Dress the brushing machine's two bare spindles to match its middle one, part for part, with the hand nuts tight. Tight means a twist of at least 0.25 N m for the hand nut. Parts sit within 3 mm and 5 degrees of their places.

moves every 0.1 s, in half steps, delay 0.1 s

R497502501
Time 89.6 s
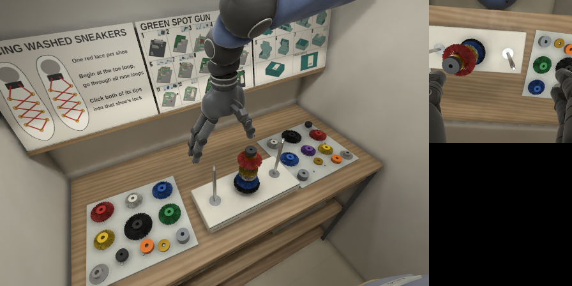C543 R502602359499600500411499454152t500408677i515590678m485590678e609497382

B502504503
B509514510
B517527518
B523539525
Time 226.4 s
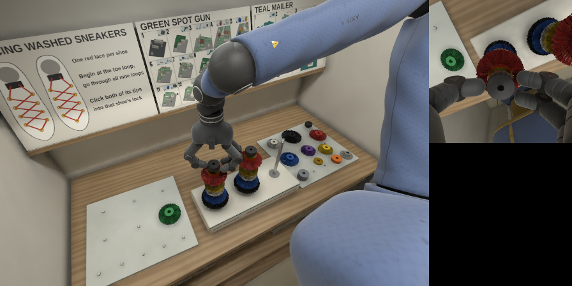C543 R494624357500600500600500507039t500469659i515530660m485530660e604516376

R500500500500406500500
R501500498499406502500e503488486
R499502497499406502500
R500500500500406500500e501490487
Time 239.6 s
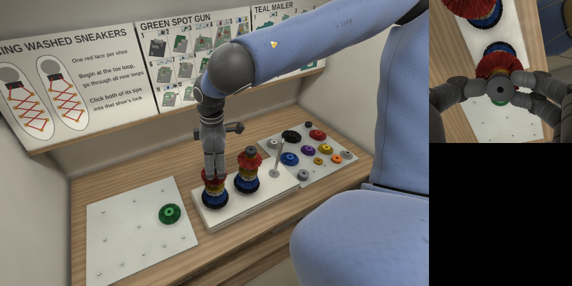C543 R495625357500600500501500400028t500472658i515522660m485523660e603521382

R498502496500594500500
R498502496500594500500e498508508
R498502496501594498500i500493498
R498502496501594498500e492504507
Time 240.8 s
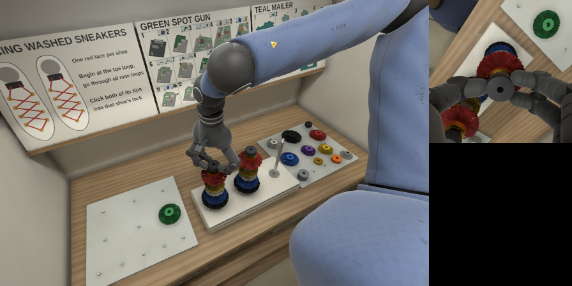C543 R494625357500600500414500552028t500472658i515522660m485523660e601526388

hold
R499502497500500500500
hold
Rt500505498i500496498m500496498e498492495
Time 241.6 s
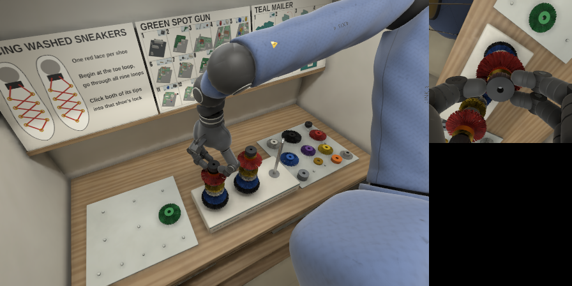C543 R494625357500600500417500556031t500471658i515523660m485524660e602524386

R499500497500432500500t500496500i500507500m500505500e501492489
R500500500500412500500t500499500i500505500m500505500
R501500498500406500500m500503500e502490488
R501500498498406499500
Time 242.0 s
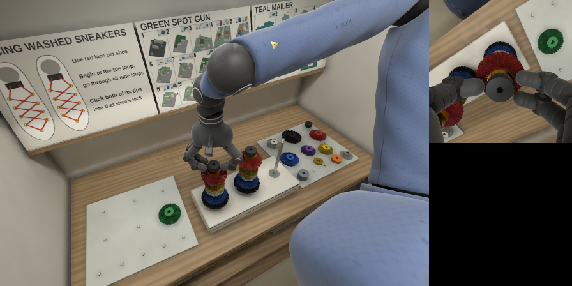C543 R494625357500600500400500506040t500467658i515529660m485530660e602521383

R499500497500408500500
R498502499499408502500
R500502500500408500500
R500500500500408500500
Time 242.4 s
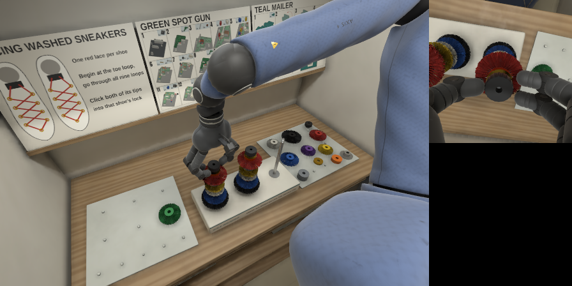C543 R494625357500600500420500440040t500468658i515530660m485530660e603521382

R498500499500408500500e500492491
R499500497500406500500
R499500497500406500500e502490488
R500500500500406500500
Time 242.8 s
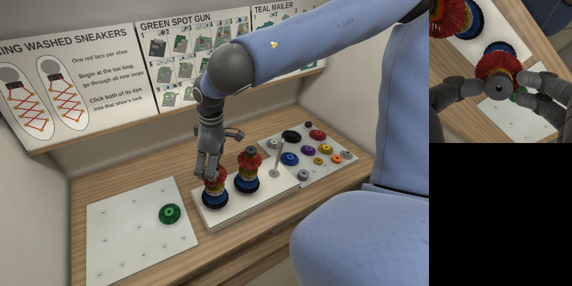C543 R494625357500600500478500402040t500468658i515530660m485530660e603519381

R500502500500406500500e502488488
R498502499500406500500
R499500497500406500500e502490488
R501500498499406502500
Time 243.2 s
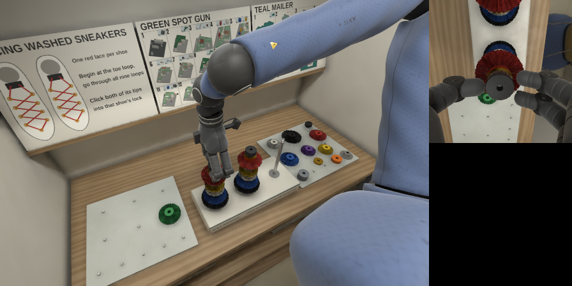C543 R494625357500600500547500412040t500468658i515530660m485530660e603517378

R501500498499406502500e504490489
R500502500500406500500
R498500499500406500500e499488486
R498500499500406500500
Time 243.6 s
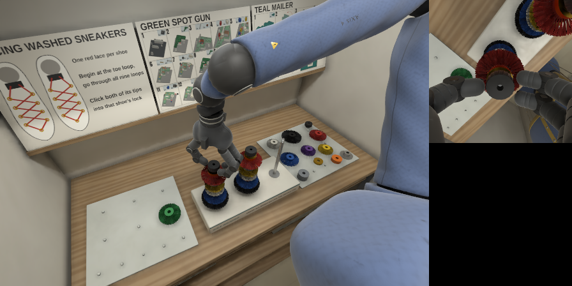C543 R495625357500600500593500464040t500468658i515530660m485530660e603515376

R500500500499406502500e502490485
R500502500499406502500
R501500498500406500500e501490487
R499500497500406500500e500488484
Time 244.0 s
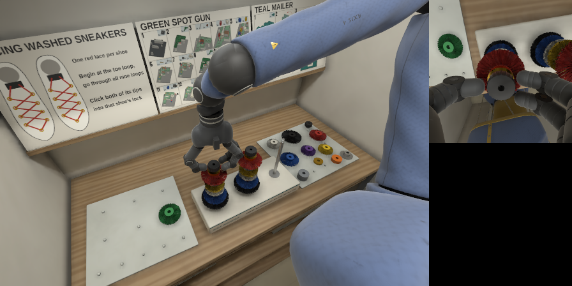C543 R494625357500600500597500525040t500468658i515530660m485530660e604513373

R499500497500406500500
R500502500499406502500e502490488
R500502500499406502500
R500500500500406500500e502490485
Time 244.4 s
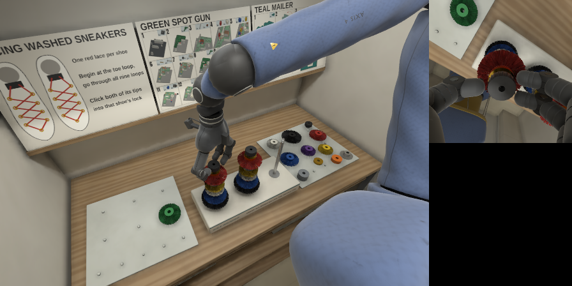C543 R494625357500600500549500587040t500468658i515530660m485530660e604511370

R498500499500406500500
R499500497500406500500e500488484
R501500498500406500500
R500500500500418500500e502490485
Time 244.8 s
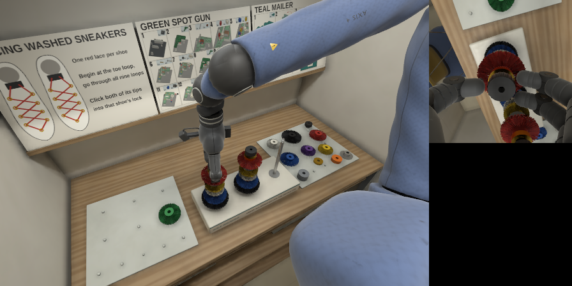C543 R494625357500600500480500598040t500468658i515530660m485530660e604509367

R500502500499454502500
hold
hold
hold
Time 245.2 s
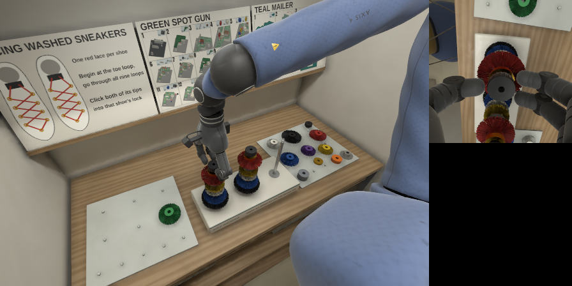C543 R495625357499600500452500588040t500468658i515530660m485530660e605508365

R498502499501500498500t500506500i500495500m500495500e494502506
Re492508514
R498504499t500506500i500495500m500495500
Rt500498500i500495500m500495500
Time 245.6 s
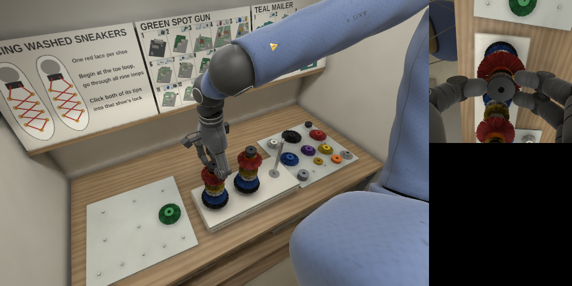C543 R494625357500600500452500588032t500472659i515526660m485526660e604509367

Ri500495500m500499500
R500502500t500499499i500499499m500499499
Rt500505498i500497498m500496498
R501502498500502500500t500509497i500494497m500493497
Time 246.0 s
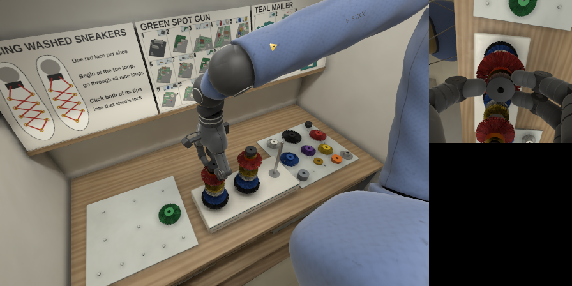C543 R494625357500600500453500588031t500471658i515523660m485525660e604509367

R499500497500510500500t500506498i500495498m500495498e500514521
R499500497500522500500t500506498i500494498m500493498e498532545
R500502500500550500500t500506498i500493497e498536549
R500502500500578500500t500507497i500492497m500492497
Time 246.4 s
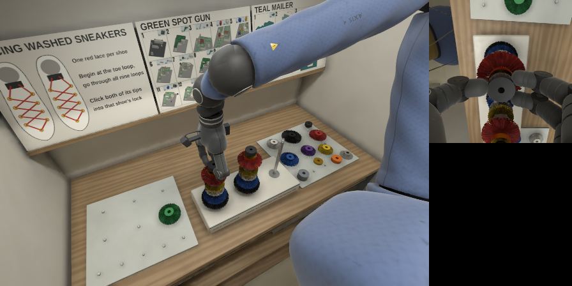C543 R494625357500600500464500593028t500473658i515523660m485525660e604512372

R499500497501590498500t500508497i500492497m500492497
R499502497501594498500m500491497e496510511
R501502498500594500500i500491496
R501502498500594500500e502510513
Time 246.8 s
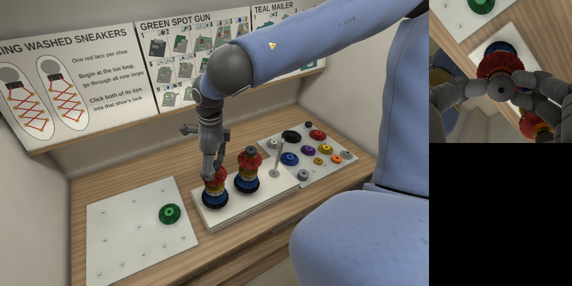C543 R494625357500600500531499595028t500473658i515523660m485524660e603516377

R502502497500594500500
R500502496500596500500e500508509
R500502496500596500500
R500502496500594500500
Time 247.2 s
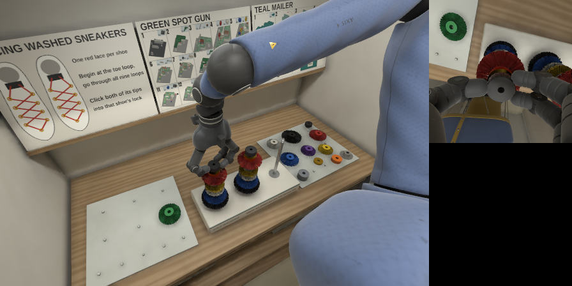C543 R494625357500600500586500552028t500473658i515523660m485524660e603518379

R500502496500594500500e499510511
R500502496501594498500
R498502495503592499500e496506507
R498502495502590501500e500496496
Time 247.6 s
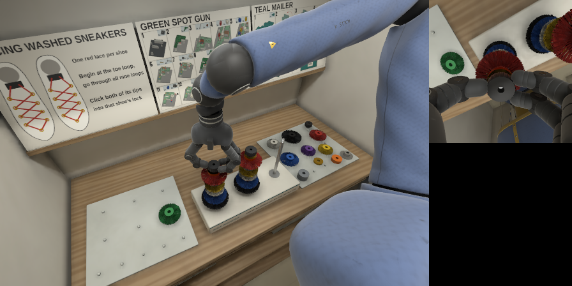C543 R494625357501600500599499484028t500473658i515523660m485524660e602521382

R498502495500592500500e502494492
R498502495501594498500
R498502495503594499500e498506508
R498502495502594501500
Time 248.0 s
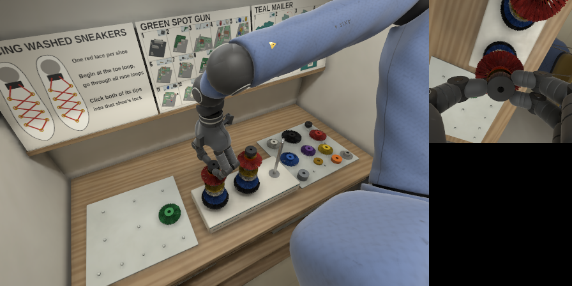C543 R495625357501600500565499424028t500473658i515523660m485523660e602521382

R498502495500596500500e497508510
R499502497501596498500
R498502496503596499500e496506507
R499502497502596501500
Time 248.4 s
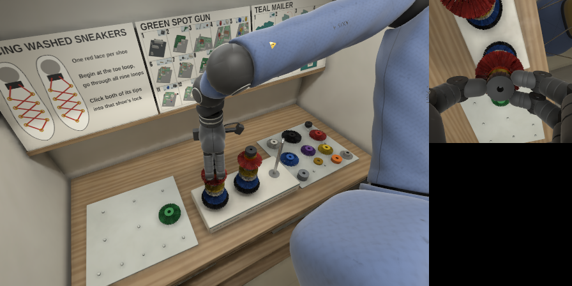C543 R494625357500600500500500400028t500472658i515522660m485522660e602522384

R499502497500594500500e498508508
R499502497500574500500
R499502497501550498500t500510496i500493497m500494497
R499502497501538498500
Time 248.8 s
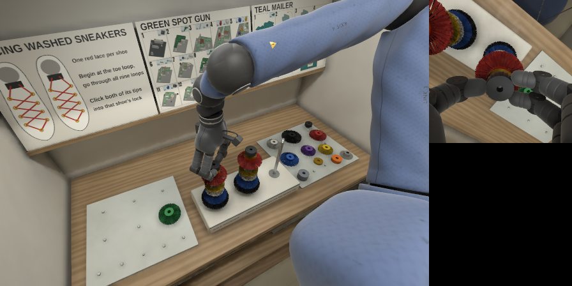C543 R494625357500600499444500417028t500472658i515522660m485522660e601524386

R499502497502534501500
R500502496502534501500e503500499
R499502497503534499500
R497502498503538499500
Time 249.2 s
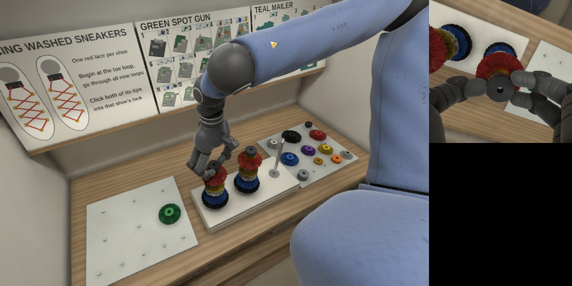C543 R495625357500600499425500434028t500472658i515522660m485523660e601525387

R496502500500560500500
R497502501500582500500e497506505
R495502504503576499500i500497498m500491496
R494500506503552499500i500497498m500491497
